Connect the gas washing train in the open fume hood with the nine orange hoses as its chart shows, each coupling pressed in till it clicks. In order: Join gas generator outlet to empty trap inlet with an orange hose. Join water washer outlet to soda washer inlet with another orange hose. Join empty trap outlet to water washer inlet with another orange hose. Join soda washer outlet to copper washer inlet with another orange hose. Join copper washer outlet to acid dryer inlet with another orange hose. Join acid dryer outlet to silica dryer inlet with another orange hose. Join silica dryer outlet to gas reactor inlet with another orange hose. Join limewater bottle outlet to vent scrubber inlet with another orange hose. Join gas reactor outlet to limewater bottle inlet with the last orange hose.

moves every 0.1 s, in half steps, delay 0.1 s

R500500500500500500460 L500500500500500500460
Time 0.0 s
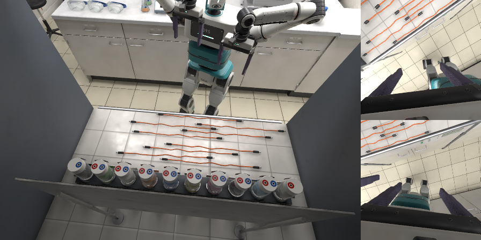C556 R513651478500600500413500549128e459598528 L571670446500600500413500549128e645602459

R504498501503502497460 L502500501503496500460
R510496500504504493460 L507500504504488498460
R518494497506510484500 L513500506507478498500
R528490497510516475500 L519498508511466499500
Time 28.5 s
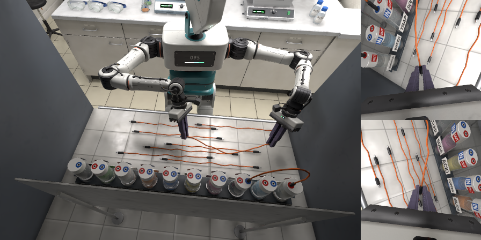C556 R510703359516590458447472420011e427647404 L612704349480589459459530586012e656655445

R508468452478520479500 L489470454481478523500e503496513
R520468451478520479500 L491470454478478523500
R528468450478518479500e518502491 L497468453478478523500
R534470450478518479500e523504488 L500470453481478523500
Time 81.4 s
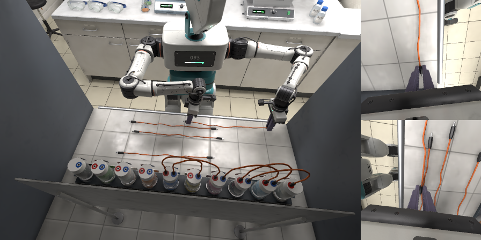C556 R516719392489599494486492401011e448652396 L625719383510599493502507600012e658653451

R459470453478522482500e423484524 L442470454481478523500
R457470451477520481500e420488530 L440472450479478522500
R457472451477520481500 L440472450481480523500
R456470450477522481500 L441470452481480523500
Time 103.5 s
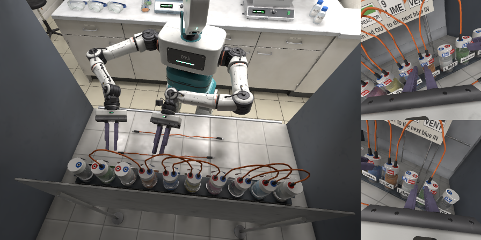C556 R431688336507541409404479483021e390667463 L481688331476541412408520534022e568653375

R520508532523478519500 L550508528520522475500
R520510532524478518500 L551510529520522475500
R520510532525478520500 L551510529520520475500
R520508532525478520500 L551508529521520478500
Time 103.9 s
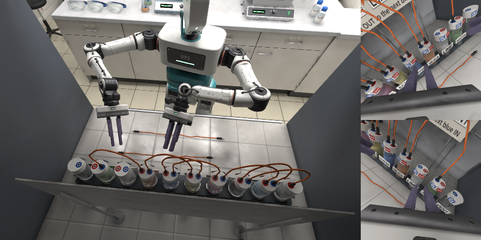C556 R435690343514558420412470463021e390659463 L492690338472558424420529552022e584648376

R519510534523478519500 L551510529521520478500
R516510534523478519500 L553510531519520477500
R516514534525478520500 L553514531520520475500
R517518532525478520500 L553518531520520475500
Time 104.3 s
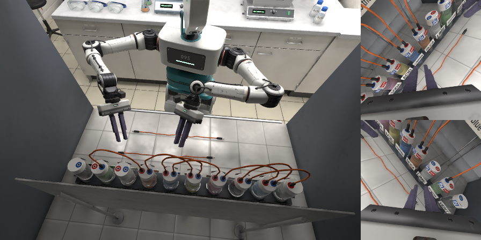C556 R439692350516573434425466444021e391654460 L504692345472573438435533568022e596646378

R517524532523478519500 L554524529519520477500e537490515
R516528534523478519500 L555530530519520477500
R513532534523480519500 L554532532520520475500
R513534534523480519500 L554534532520520475500
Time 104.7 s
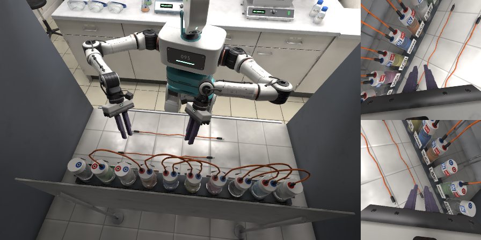C556 R443697358514586450441467426021e394651455 L515698351478586454453532582022e605644382

R515534536525478520500e520486470 L555532530519520477500
R513530534523478522500e521480471 L555532530521522478500
R513530534522480521500 L558532530520522475500
R513532534523480519500 L558532530520520475500
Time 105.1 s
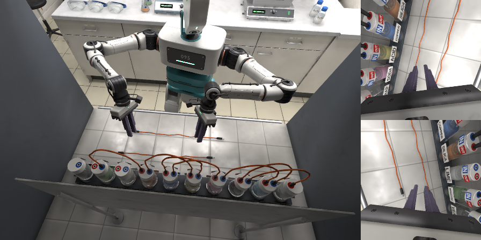C556 R446705365507594468459473413021e398648449 L527705358487595470472525593022e610645384

R513530534523478519500 L555530530520520475500
R513530534523478519500 L557530532519520477500
R513530534523478519500 L558530530519520477500
R513530534523480519500 L558530530519520477500
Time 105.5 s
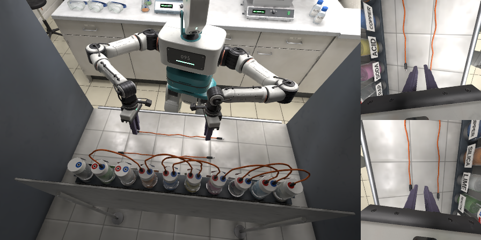C556 R448711373497599485477484404021e403646443 L540711365500599485491515599022e614647385

R510526532522482518500 L552528528518520478500
R508522528520482517500 L545522524515518482500
R506516521514486511500 L533516517511512486500
R504510511508492506500 L522510511506506489500
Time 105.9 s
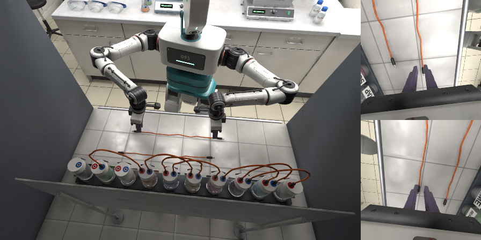C556 R451717380485599499492498400021e409646436 L551717371514599497507502600022e615649386

R501506506 L509504505502502494500
R500502500502500501500
R500500500 L500500500
Le497492500
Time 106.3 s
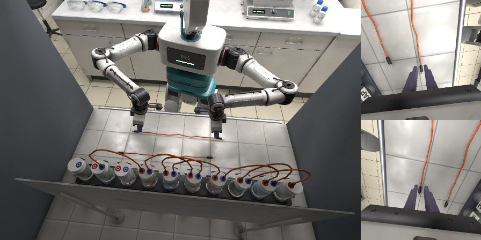C556 R451718381483598501494500400021e411647434 L553718372517598498509500600022e615650386

hold
hold
R494508501 L503508500
R489516501500502500500 L508516499
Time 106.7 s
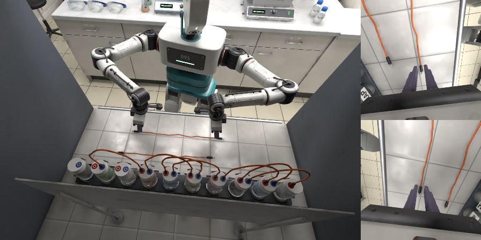C556 R451718381483598501494500400021e411647434 L553718372517598498508500600022e615649386

R480526502500504500500 L514526499500502500500
R477532502500506500500 L516532500
R480532502 L514532499
R486528501 L511528499
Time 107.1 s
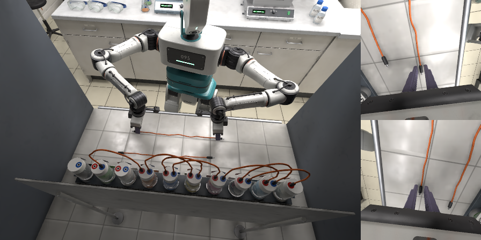C556 R447724381483598502491500400021e409650436 L556724371518598498509500600022e617651387

R492522501e493506505 L507522498
R494514501e499498502 L506514499
R497508500 L503508500
hold
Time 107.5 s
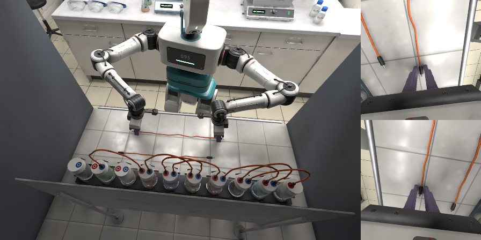C556 R445728381483598502491500400021e408651436 L557728371517598498509501600021e618653388

hold
R500502500500500500479 L502504501500500500479
hold
hold
L500504497500500500500
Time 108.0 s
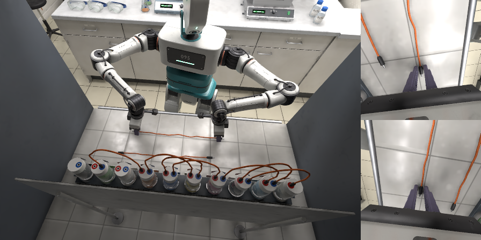C556 R445728381483599501491500400021e408651436 L557727372517599498509500600012e619653388

hold
hold
hold
hold
R500494497498502499500 L500496497
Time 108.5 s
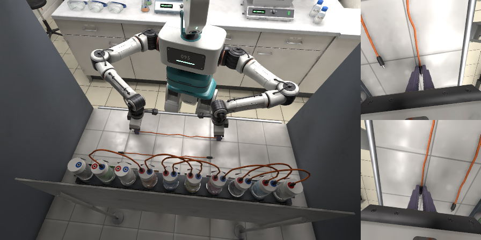C556 R445728381483599502491500400011e408651436 L557728371517598498509500600012e619653388

R500484497497504497500 L497486497497498503500
R501468496493506496500 L493470496496494507500
R499458494488510493500 L485458496494492511500
R489456485486514489500 L472456487492490516500
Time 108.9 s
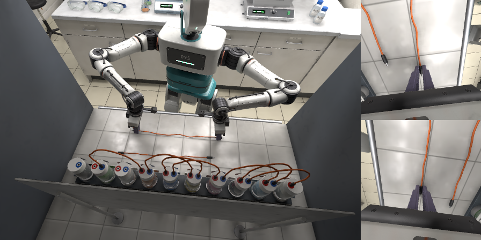C556 R445723381485599498488496401011e407650438 L556723371514599497506503600012e620653389

R477460478483518486500 L460460480489488519500
R467466470479520485500 L450466472488486521500
R460472467476520482500 L443470468486484523500
R457474464476522482500 L440472466487484525500e494488498
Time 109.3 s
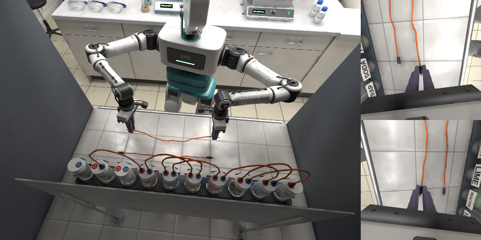C556 R439715375495599485473484405011e400648445 L547715366500599489496511599012e621650389

R457472464476522482500 L440474466485484527500e496490499
R457472464476522482500 L442474467485484527500
R457472464476522482500 L443472468485486524500
R456472466476522485500 L442472467485484524500
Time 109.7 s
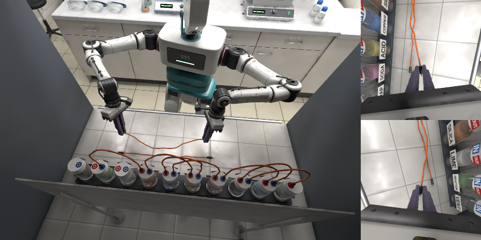C556 R430709368504594468455473415011e394650455 L534709359483596478481519596012e619649389

R454470465476522485500e483500536 L442470467487484525500
R457470464476522482500 L443470466487484525500
R457468464476522482500 L443470466484484526500
R460470467476522482500 L444472467484484526500
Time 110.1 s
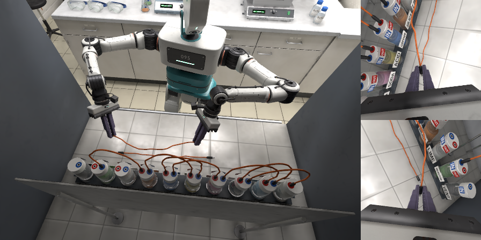C556 R420702360508586450438466430011e390651463 L521702351470589465465524591012e616649387

R466470466476524482500 L446472468485484524500
R472470464474524484500 L447470469485486524500
R480472465474522484500 L449470468487486525500
R481472466476522482500 L450470469487484525500
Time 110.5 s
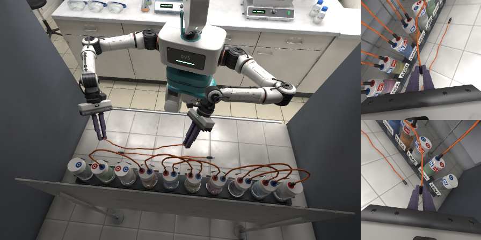C556 R413696352509574434422463449011e388654468 L509696344459578452450526583012e612650384

R483470468476522482500 L450470469485484524500e475504487
R481470469477522484500 L450470469485484524500e470506486
R480470468477522484500 L450470469485484524500e466510485
R480470468476522482500 L447470469484484526500e462514484
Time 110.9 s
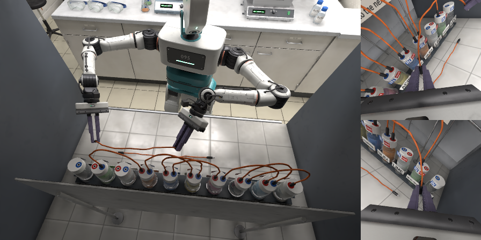C556 R409689345505560421411467469011e387656471 L498689337453564439436523573012e606651381

R480472468474522484500 L445470470485484524500e454510483
R483472470476520485500 L436472473486486523500
R486476470479518485500 L424474476488486521500
R486476470480518486500 L411478476488488521500
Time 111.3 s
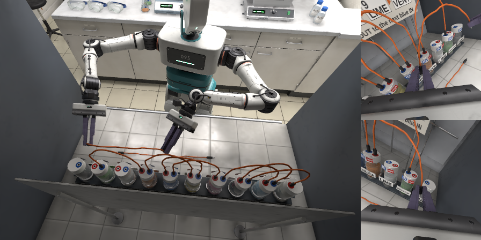C556 R405683338498545411404475489011e387659471 L485683331451549428424518563012e595653377

R487480471482518488500 L404480478489488519500
R489480473482516488500e505512488 L400478480488488518500e397512495
R487480471482516488500e508518481 L400476480488488518500e395506504
R487480471483516489500 L402478481489490517500
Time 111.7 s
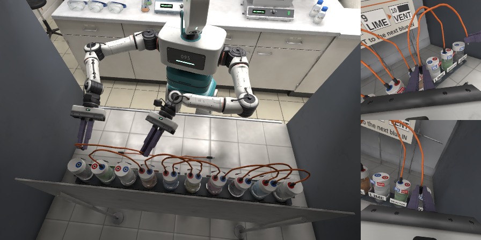C556 R402678332490533406401484504011e388662468 L464678326453535419417511554012e574657375

R487484471483516489500 L406484479490490518500
R487492471483516489500 L420492475490490518500
R489502470485514490500 L436500473490492515500
R491512470488510493500 L458512473491494511500
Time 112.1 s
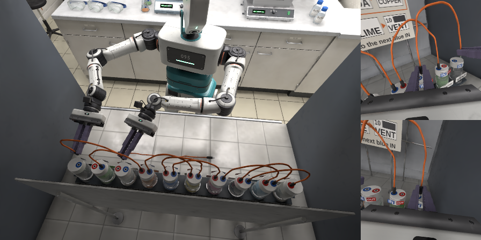C556 R400676325482523404402494517011e391668462 L445676321456524414412504546012e552661378

R492518472491508492500 L476520472494494508500
R494516479494506495500 L488518480498496506500
R496510486496504499500 L495512488499498504500
R498506493 L499506494e497498500
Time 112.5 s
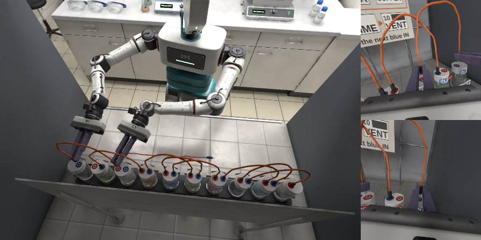C556 R398679320477518404403500523011e394674457 L440679316458518411410500543012e543665382

hold
hold
L500500500
hold
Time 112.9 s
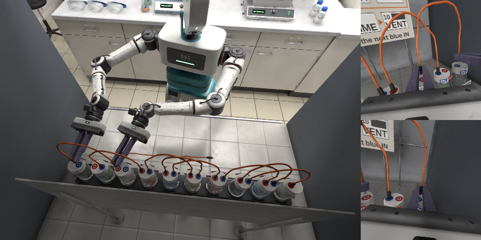C556 R398680319477517404403499523011e395676456 L440679315458518411410500543012e543665382

R500504500 L500504500
R501510498 L500510500
R501516498 L500518500
R501520498 L500522500e500506503
R501522498 L500522500e497506503
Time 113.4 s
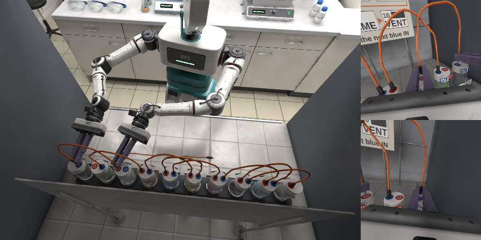C556 R398682319477517404403499523011e395677456 L440682315458518411410500543012e543666382

R502524501501500498500 L500524500e497510503
R500528500 L500530500501500498500e496510502
R500538500506500499500 L498538499505500497500e500512503
R498542499507500498500 L498542499508500496500e497512503
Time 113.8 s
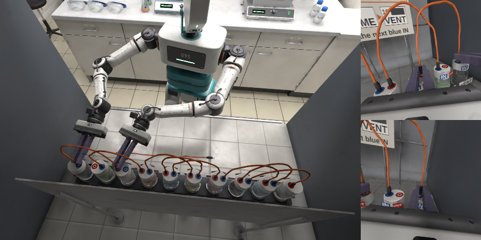C556 R398685319477516404403500523011e396679456 L440685315458516411410500543012e542667383

R498548499 L498550499511500496500
R498550499511500496500 L498548499
R500548497
R500536497510500498500 L498540499509500495500
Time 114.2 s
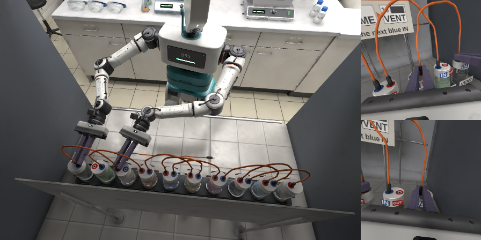C556 R398686319477516404403500523011e397680456 L440686315458515411410500543012e542669383

R498528499507500498500 L498530499509500495500
R500516500 L498518499508500496500
R500504500504500498500 L500506500504500498500
R500500500 L500502500
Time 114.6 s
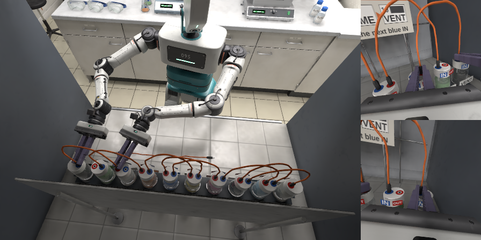C556 R398686319477517404403500523011e396680457 L440686315458516411410500543012e542669383

L500500500
R500500500500500500500
hold
hold
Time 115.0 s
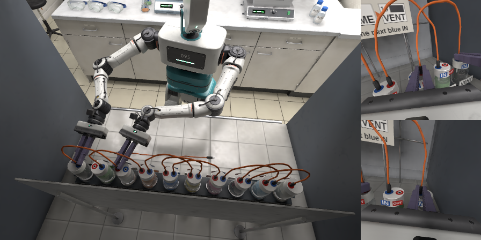C556 R398686319477517404403500523011e396679457 L440686315458517411410500543012e543668383

R500500500500500500510 L500500500500500500510
hold
hold
hold
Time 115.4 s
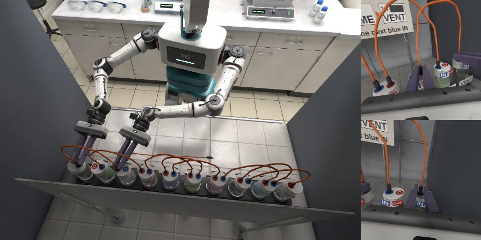C556 R398686319477517404403500523021e396679457 L440686315458517411410500543021e543668383

hold
R502500507 L503500505
R503498515 L507500514
R508498528502500501500 L515498526501502498500
R512498539503498503500 L522498536503502497500e529494487
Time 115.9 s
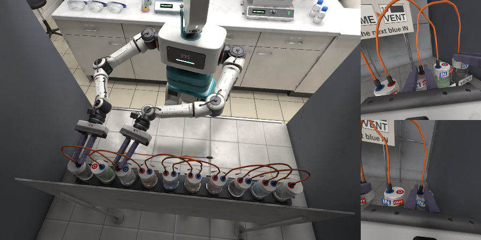C556 R398686321477517404403500523021e396679458 L440686316458517411410500543022e543668382

R517500540508492506500 L531498538504504493500e537486484
R520502535514486509500 L539502535509508486500e548480480
R524504528518482512500 L547506528511512481500
R527506520523480516500 L552510522514514477500
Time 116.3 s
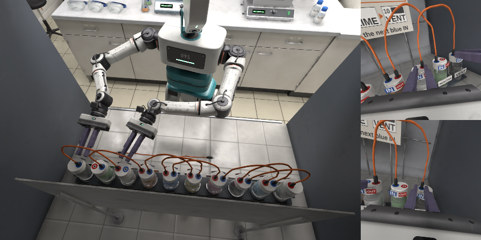C556 R402686329481522404402495518021e391676465 L447686324456523413411503546022e552666379

R527508517526478519500 L553510518515516476500
R526510519526476519500 L553510518516516474500
R526510519524476518500 L553508521516516474500
R526508519526476516500e497450497 L553510521516516474500
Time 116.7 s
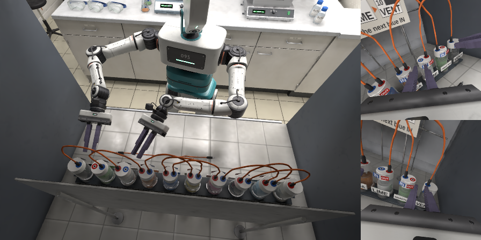C556 R408688333493537407402480499021e389665467 L458688329452540422419513557022e566660375

R526508519527476517500e499452492 L554510519516516474500
R526508519526476519500 L554508519516516474500
R525512520526476519500 L556508520516516474500e541464503
R525510520524476518500 L556510520516516474500e537466505
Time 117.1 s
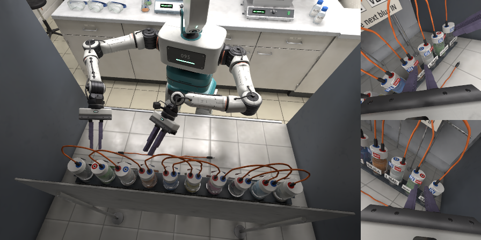C556 R413689337503553416408469478021e388656466 L470690334452557434430520568022e578654375

R525508520524476518500 L556510520515516473500
R525508520527476517500 L556510520516516474500
R522512521526476519500 L556510517516514474500
R522518518526476519500 L555516515515514476500
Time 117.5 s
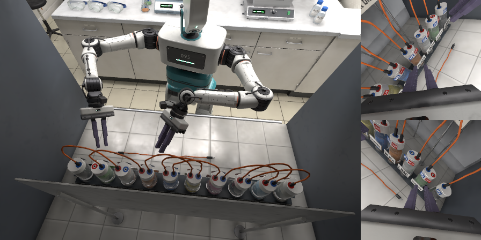C556 R418691342508569428418464455021e390651462 L482692338457573447444524579022e587648376

R521524512524478518500 L556522510515516476500
R521528507524478518500 L559528507516516474500
R519532505526478519500 L557532506516516474500
R518532507526478519500 L556532505515516473500
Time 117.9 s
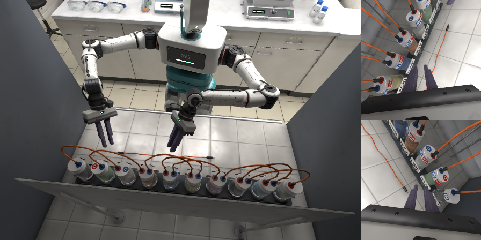C556 R423696345509582444433464435021e394649454 L495696341466585460458524588022e592646377

R518532507524476518500 L557534503515516473500e506494502
R516532506524476518500 L558532502516516474500
R516532506524478518500 L560530503515514476500
R517532504523478519500 L559532504515514476500
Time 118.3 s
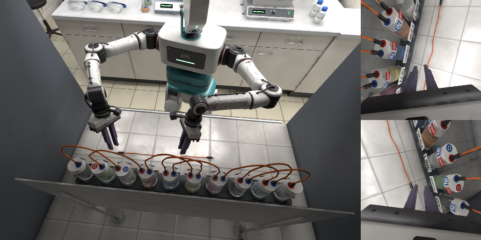C556 R427703346506593462452470418021e402647443 L507703342479594474474520594022e594646378

R516530506523478519500 L559532504515516473500
R516530506526478519500 L557530503515516473500
R516530506526478519500 L558530502515516476500
R516530506523476519500 L560528503515516476500
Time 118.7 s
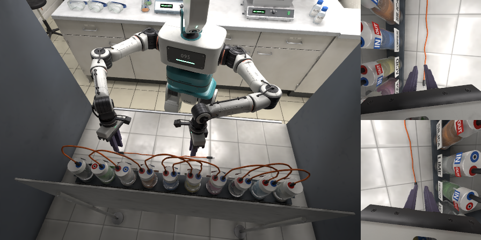C556 R430710348498598481470481406021e412647433 L520710343495599486489513599022e594647377

R513528506522478518500 L557526503513514475500
R512526505521480515500 L550524502512514476500
R510520503518484512500 L538518501510510482500e493496499
R507512501511490509500 L527512502506506489500
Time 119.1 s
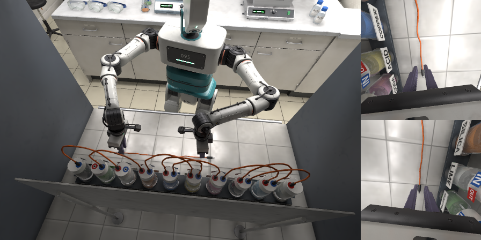C556 R434716349487599497488495401021e425649424 L532716343512599496502503600022e593649377

R504504501503496505500 L513506500502504494500
L506502499
L500500500
R498500499500500500500
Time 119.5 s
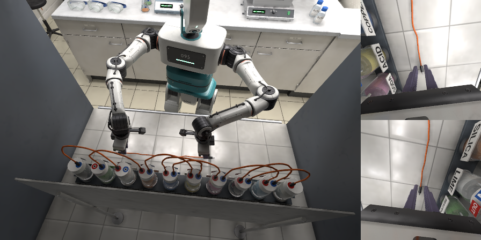C556 R435718349483598501493500400021e430650421 L536718343517598499506500600022e592648377

hold
hold
R494508501 L504508501
R487518503500498500500 L510516500
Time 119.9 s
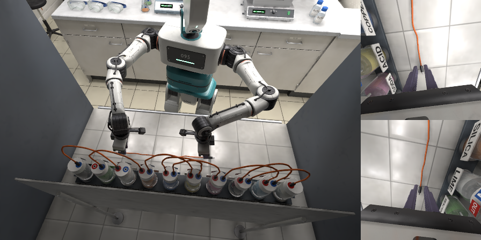C556 R435718349483598501493500400021e430650421 L536718343517598499505500600022e592648377

R481526505 L516526500
R479532503500498500500e488508505 L518532500
R480532502500498500500 L516532500
R486526501 L513528500
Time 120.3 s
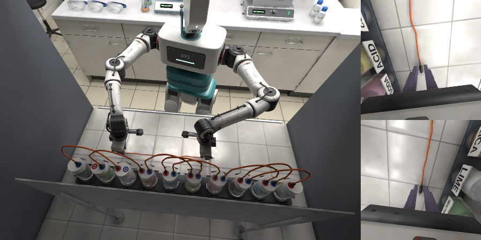C556 R431723350482598501494500400021e428652422 L539723343517598499505500600022e595651377

R490520500 L508522499
R494516501 L506514499
L503508500
hold
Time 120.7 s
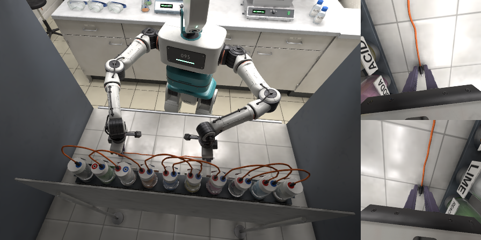C556 R429728350482598501495500400021e427654422 L541728343517598499505500600022e596653378

hold
R500502500500500500479 L502504501501498498479
hold
L500504500500500500500
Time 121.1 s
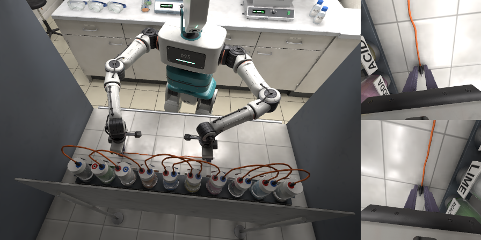C556 R429728350482598501495500400021e427654423 L541728343517598499505500600022e596653378

hold
hold
L501504498
hold
hold
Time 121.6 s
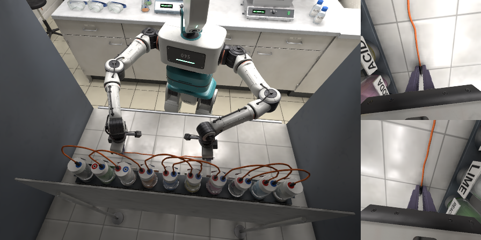C556 R429728350482598501495500400011e427654423 L541728344517599499505500600012e596653378

R501494498498500499500 L501496498
R502484501497502497500 L498486499497498503500
R502468504494506495500 L493468499496494507500
R502458507489510491500 L488456498494492511500
R496456505487514487500 L478456498490490515500
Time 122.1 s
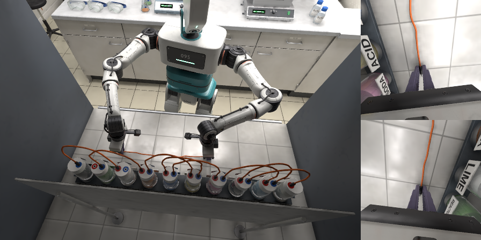C556 R429724350484599499493497400011e424652424 L541724343515599498503502600012e598652378

R488460498483518483500 L470462496488488518500
R483466496480520481500 L464466493486484523500
R477470494478520479500e447490545 L460470495485484524500
R475472492478520479500 L458470494485484524500e521490509
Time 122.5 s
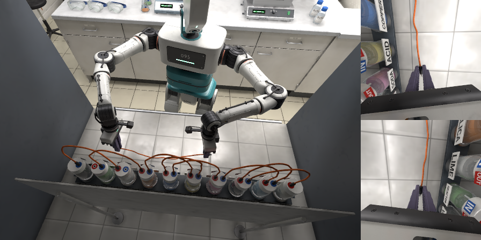C556 R427716350495599487479486403011e413649432 L535716342502599490492510599012e602649380

R475472492478522479500 L457472493485484524500
R475470492477522481500 L458472491484484526500
R474472491477522481500 L460470492484484526500
R474470491478522479500 L460470495485482527500
